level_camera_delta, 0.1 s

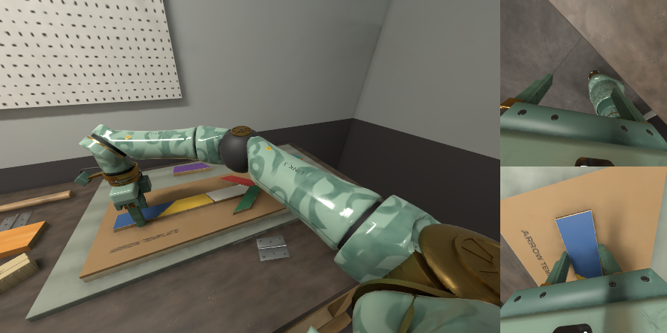R -303 358 332, 1 100 0, -39 0 92, 52. L -512 308 -190, 0 100 0, 61 0 79, 110. Base. Head -43 31. Camera 416, 0 52 85, 100 0 0

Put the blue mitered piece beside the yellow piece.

R500502500500500500515 L500500500 B500500500
